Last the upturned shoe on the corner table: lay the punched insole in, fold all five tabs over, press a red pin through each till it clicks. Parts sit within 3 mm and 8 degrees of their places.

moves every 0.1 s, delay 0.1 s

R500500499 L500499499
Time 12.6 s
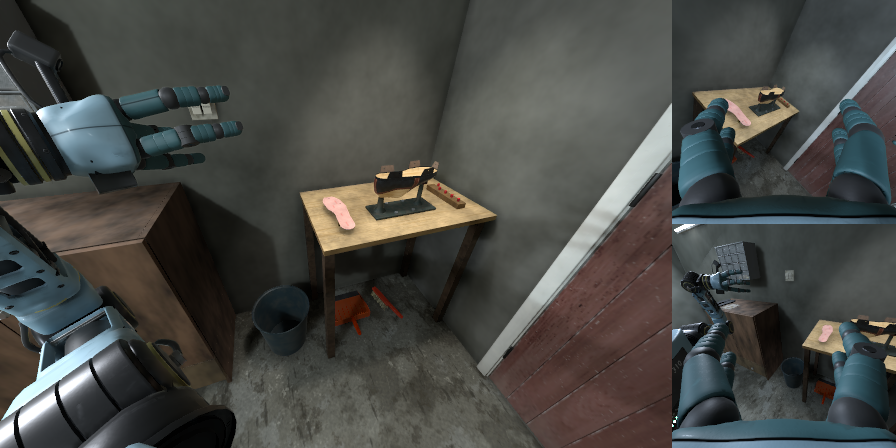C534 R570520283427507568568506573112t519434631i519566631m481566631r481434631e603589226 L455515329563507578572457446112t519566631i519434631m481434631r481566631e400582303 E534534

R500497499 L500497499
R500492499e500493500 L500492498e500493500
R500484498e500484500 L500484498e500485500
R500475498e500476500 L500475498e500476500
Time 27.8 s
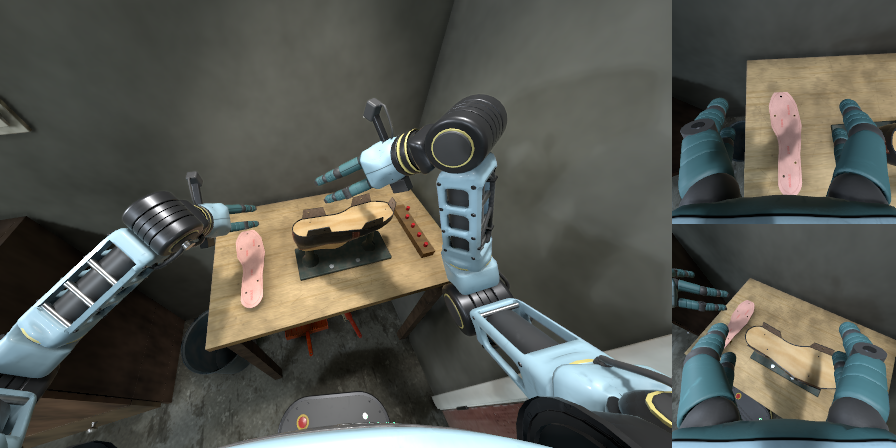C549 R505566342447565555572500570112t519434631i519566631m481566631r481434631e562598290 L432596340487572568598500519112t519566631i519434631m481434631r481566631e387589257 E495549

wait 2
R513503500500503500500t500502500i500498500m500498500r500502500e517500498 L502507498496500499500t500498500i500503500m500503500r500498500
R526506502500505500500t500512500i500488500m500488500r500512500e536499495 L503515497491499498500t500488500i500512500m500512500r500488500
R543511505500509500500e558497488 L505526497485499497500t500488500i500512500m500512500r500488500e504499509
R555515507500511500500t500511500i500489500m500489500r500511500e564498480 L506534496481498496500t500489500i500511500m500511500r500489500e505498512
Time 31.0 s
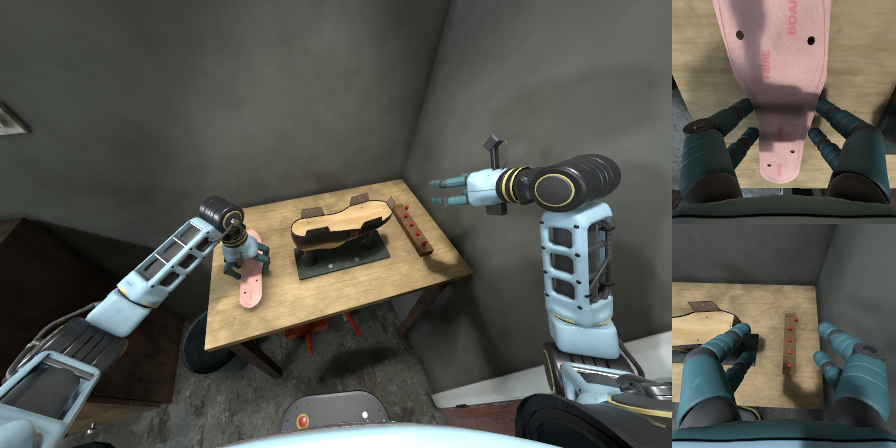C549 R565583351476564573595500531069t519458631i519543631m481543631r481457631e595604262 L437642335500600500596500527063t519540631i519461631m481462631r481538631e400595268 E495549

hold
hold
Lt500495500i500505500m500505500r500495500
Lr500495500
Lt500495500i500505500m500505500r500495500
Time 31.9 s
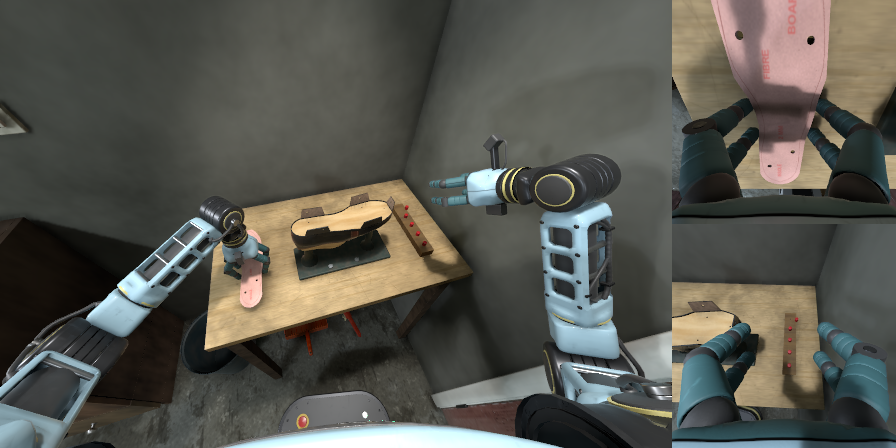C549 R565583351476564573595500531069t519458631i519543631m481543631r481457631e595604262 L437642335500600500596500527062t519539631i519461631m481464631r481535631e400595268 E495549

L499493499t500495500i500506500e502502500
L500486499e500499502
L501474499501503501500e495490507
L501462499500506501500e490480511
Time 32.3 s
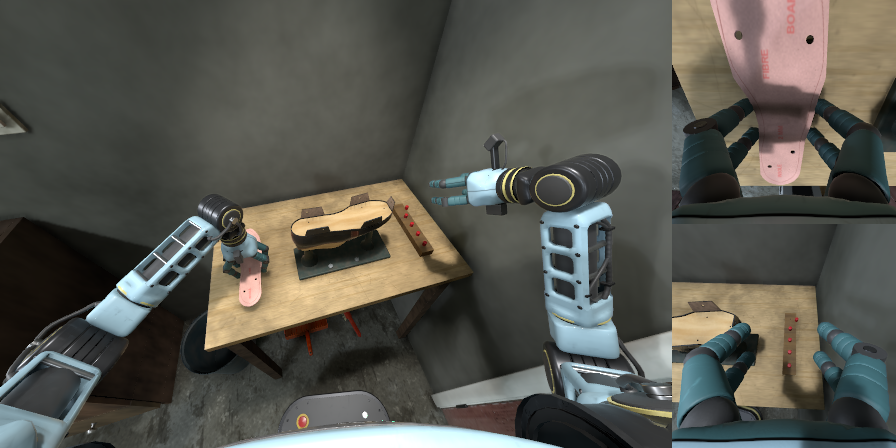C549 R565583351476564573595500531069t519458631i519543631m481543631r481457631e595604262 L437640335500600500596500526060t519538631i519462631m481464631r481534631e400595268 E495549

L501448500500512500500e485468516
L502438499500516500500e483459519
L503431500500520500500e483451521
L505430499500522500500e486448521
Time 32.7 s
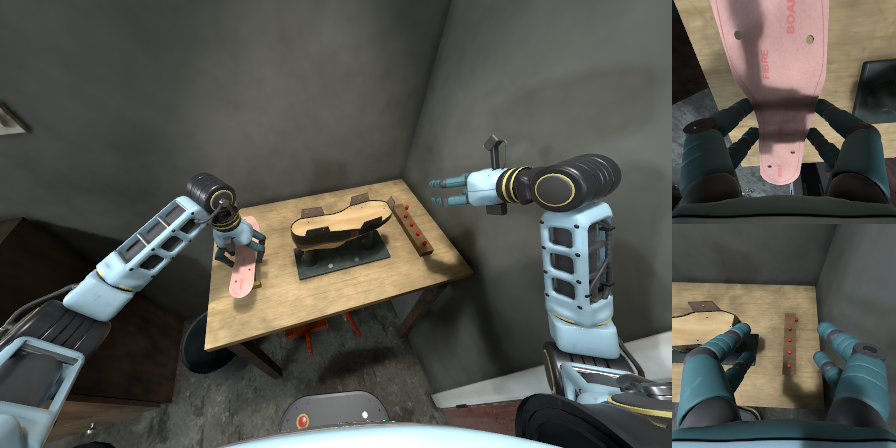C549 R565583351476564573595500531069t519458631i519543631m481543631r481457631e595604262 L438624335500600501599500515060t519538631i519462631m481464631r481534631e396588272 E495549

L510434500499524500500e492448522
L516442501499525500500e499451522
L524452502499526500500e506455523
L531461503499526499500e512460523
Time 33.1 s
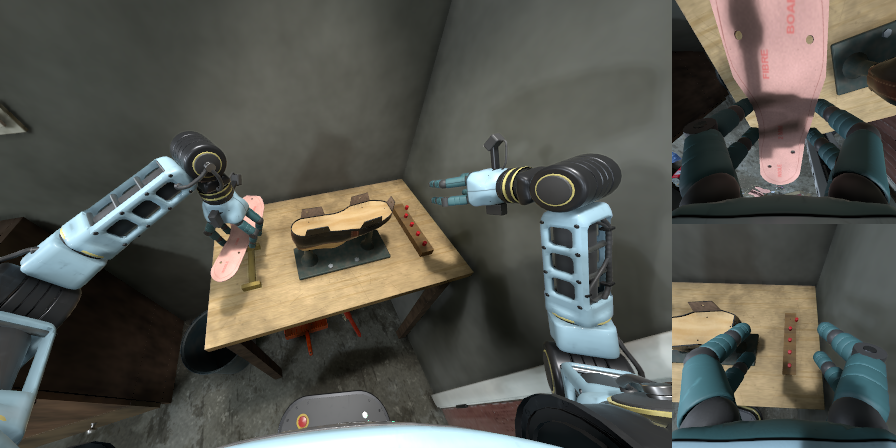C549 R565583351476564573595500531069t519458631i519543631m481543631r481457631e595604262 L441605336499600501599501489060t519538631i519462631m481464631r481534631e393572278 E495549

L536468504499526499500e518463524
L540472505500526499500e521464523
L541478506500526500500e523468521
L543484506500526500500
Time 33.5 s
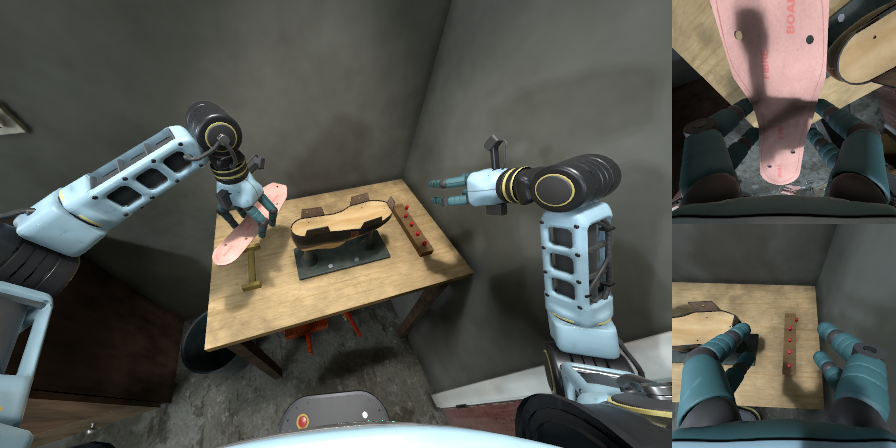C549 R565583351476564573595500531069t519458631i519543631m481543631r481457631e595604262 L452595337500600500592500462060t519538631i519462631m481464631r481534631e397560285 E495549

L545491508500526500500
L547497509500527500500
L548502510501527499500
L549504510501527499500
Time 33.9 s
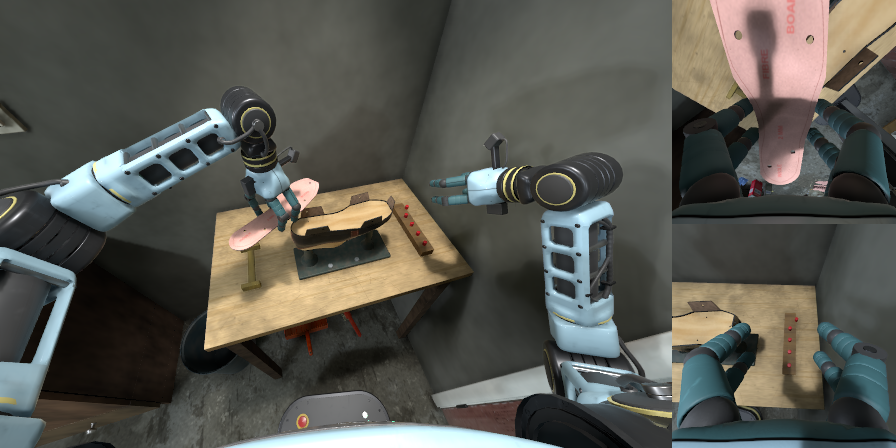C549 R565582351476564573595500531069t519458631i519543631m481543631r481457631e595604262 L466591340499600499578500437060t519538631i519462631m481464631r481534631e407554292 E495549

L549506510501526499500
L549506511501526500500
L549506511501526500500
L549505511501526499500
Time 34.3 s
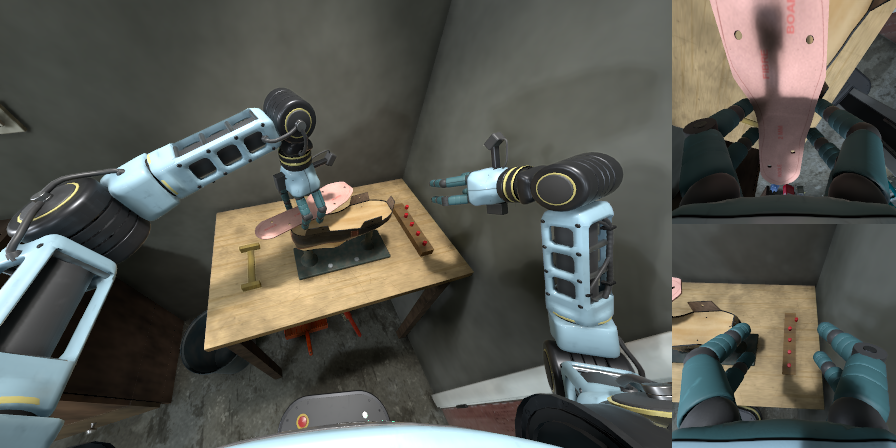C549 R565582351476564573595500531069t519458631i519543631m481543631r481457631e595604262 L481593343499600500557500418060t519538631i519462631m481464631r481534631e420553297 E495549

L546505510501525499500
L540505508501522499500
L531504506501517500500
L521502504501512500500
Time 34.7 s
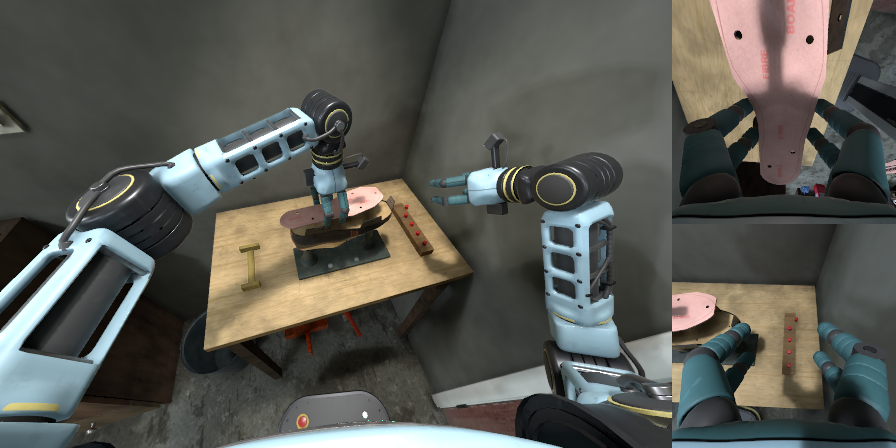C549 R565582351476564573595500531069t519458631i519543631m481543631r481457631e595604262 L495595347499600500534500406060t519538631i519462631m481464631r481534631e434552300 E495549

L512501502
hold
L501500500500501499500
L499499499
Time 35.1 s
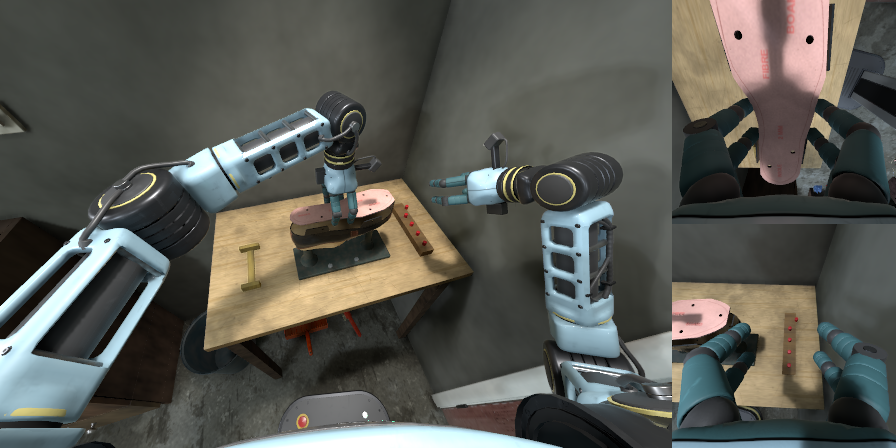C549 R565582351476564573595500531069t519458631i519543631m481543631r481457631e595604262 L500596348499600500527500404060t519538631i519462631m481464631r481534631e441551300 E495549

L499499499
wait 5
L498499498
hold
hold
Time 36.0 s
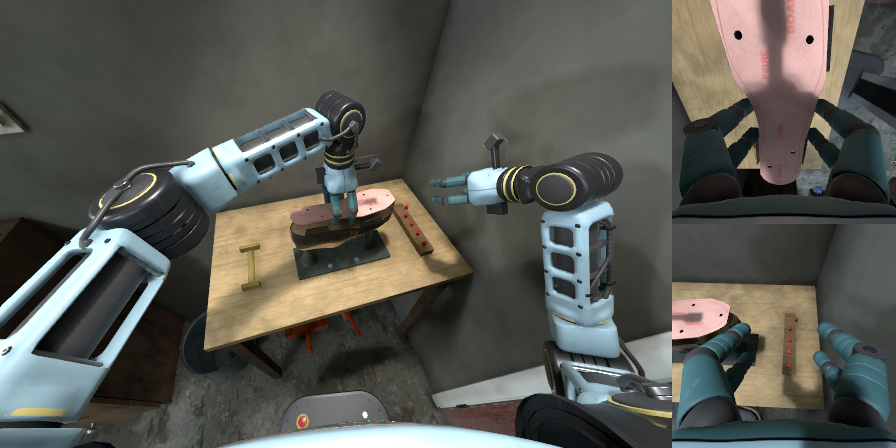C549 R565582351476564573595500531069t519458631i519543631m481543631r481457631e595604262 L500596348500600500527500404060t519538631i519462631m481464631r481534631e441551300 E495549

hold
hold
L499504499500501502500
L499507499500501504500
L499511498499501505500
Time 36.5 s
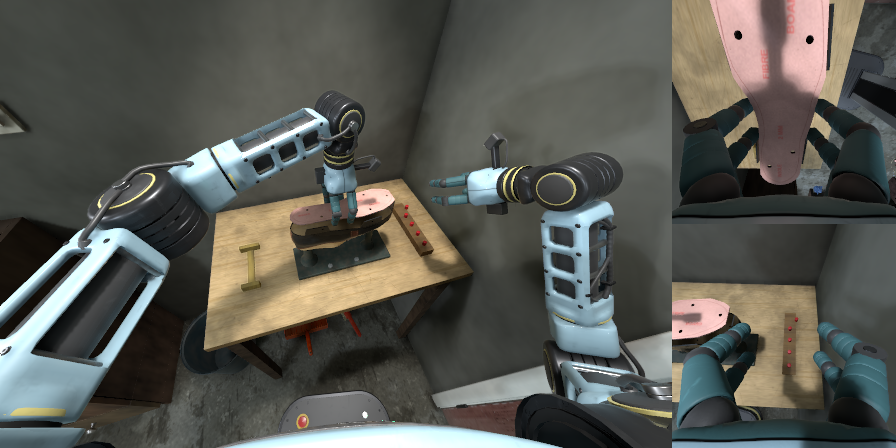C549 R565582351476564573595500531069t519458631i519543631m481543631r481457631e595604262 L500596348500600500527500404060t519538631i519462631m481464631r481534631e441551300 E495549

L499512498499501505500
L499513498
L499512499500501503500
L499510499
